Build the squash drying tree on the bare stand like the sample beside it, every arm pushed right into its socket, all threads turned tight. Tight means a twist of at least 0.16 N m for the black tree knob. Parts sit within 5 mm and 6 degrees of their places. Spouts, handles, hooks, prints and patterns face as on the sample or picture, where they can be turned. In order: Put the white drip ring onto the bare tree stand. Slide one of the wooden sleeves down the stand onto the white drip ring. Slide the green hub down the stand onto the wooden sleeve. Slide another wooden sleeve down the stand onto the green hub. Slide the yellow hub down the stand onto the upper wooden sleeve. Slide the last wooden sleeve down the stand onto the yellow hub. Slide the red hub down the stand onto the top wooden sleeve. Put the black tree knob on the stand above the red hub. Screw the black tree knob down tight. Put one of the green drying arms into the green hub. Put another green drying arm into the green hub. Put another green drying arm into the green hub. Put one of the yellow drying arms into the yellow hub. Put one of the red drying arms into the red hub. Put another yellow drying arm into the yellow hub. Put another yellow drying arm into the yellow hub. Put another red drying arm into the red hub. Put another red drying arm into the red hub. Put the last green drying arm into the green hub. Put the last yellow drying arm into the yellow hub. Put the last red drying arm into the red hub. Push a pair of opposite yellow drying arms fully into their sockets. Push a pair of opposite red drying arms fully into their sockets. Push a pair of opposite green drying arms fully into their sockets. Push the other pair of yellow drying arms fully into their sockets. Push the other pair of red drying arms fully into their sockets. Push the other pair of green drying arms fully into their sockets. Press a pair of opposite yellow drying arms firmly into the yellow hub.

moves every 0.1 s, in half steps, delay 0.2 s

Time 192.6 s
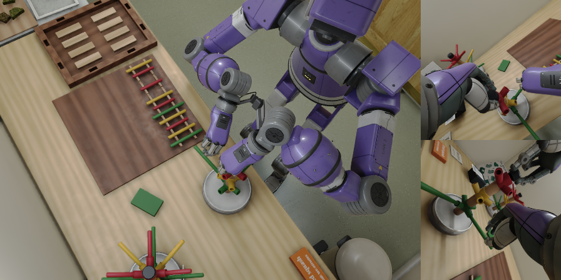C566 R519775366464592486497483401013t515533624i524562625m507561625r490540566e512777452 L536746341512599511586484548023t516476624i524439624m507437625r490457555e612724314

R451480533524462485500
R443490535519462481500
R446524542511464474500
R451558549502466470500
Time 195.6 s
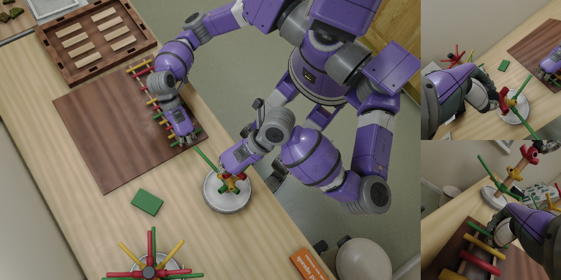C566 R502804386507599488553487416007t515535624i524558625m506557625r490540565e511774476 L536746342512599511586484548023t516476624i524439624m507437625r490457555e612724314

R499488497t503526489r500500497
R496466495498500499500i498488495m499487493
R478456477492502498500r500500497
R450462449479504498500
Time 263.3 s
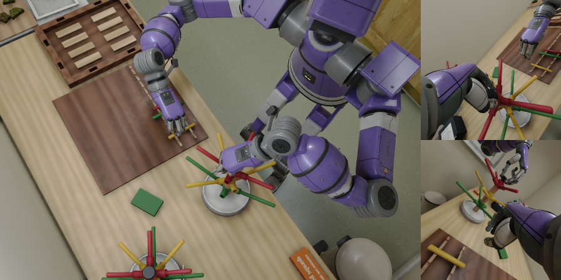C566 R493779383506596472554473420014t515532624i523561625m506562626r490540566e497752483 L536746341508600504599491515021t515472623i523438625m505434626r490457556e618727313

R475552573543502491500 L504492502500568500500
R481540565534502491500 L504494502501562498500
R488534553529502493500 L501494503500556500500
R491528538523502494500 L501494503498546499500e478492504
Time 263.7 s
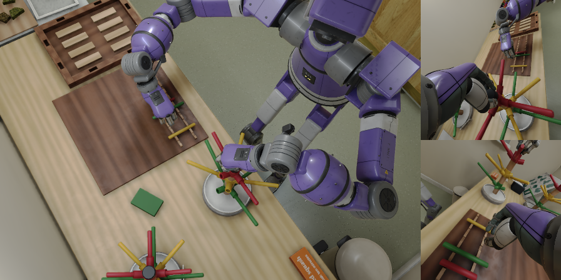C566 R486792401511599507554500416014t515532624i523561625m506562626r490540566e496750482 L537746341507600501594494466021t515472623i524438625m506434626r490457556e619730313

R496518520515500497500 L504494502498530499500
R500508509 L503498499t503464483m499522489
L502500501501504498500
L502502501
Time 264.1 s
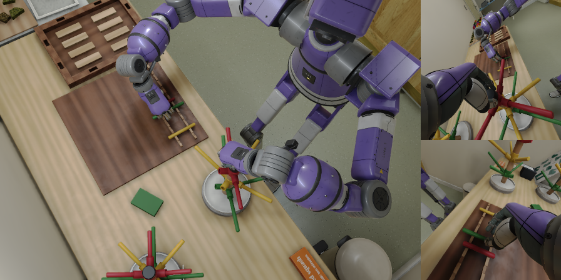C566 R484798410516596524553512416014t515532624i523561625m506562626r490540566e496750481 L537746341507600498578494437021t515472623i524438625m506434626r490457556e615729314

R500500500
L500502500
hold
hold
hold
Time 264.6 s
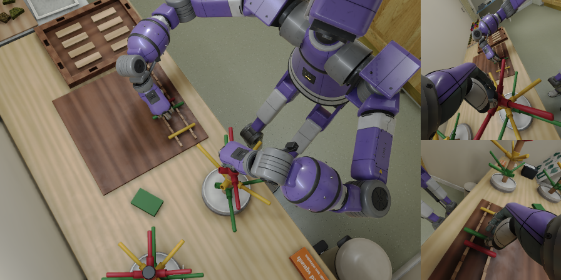C566 R484798410516596524553513416014t515532624i523561625m506562626r490540566e496750481 L537746341507600499577494436021t514472623i524438625m508434626r490457556e615730314

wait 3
R502514501 Lt501481494i498509497m499512496
R502528501 L500502500500500500500t501500500i500501500m500501500
R500532500 L499498497505504507500t500501500i500499500m500499500
R499526502 L498494495511508513500t500501500i500498500m500498500
R500516500 L498494495515508515500t500501500i500498500m500498500
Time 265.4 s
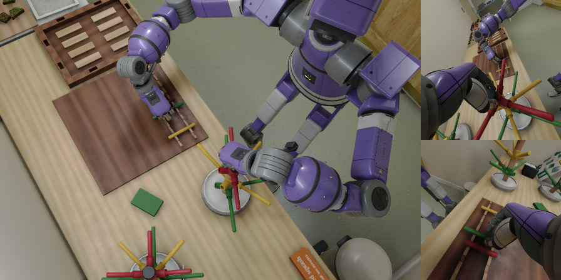C566 R484801411515596524554512416014t515532624i523561625m506562626r490540566e496751481 L537746341507600499577494436023t514473623i524438625m507433626r490457556e615730314

L500496496514508516500i500498500m500498500
L500500496514508516500t499506500i500491500m500494500r500502504
L502502496513508514500t499507500m499495499r500501505
L501502498510506507500t500505501r500501505
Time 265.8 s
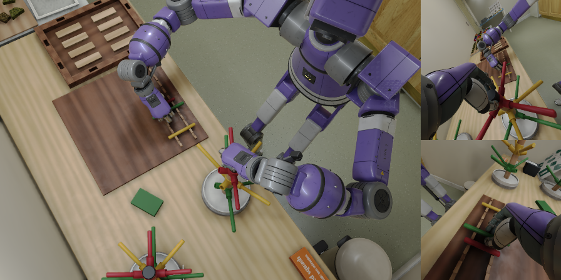C566 R484804411516596524554512416014t515532624i523561625m506561625r490540566e497752481 L536745340497600508573508432028t515476623i524435626m508431626r490457556e618734314

Lt500501501r500501505
Lt501498501r500501505
L500500500500500500500r500501504
hold
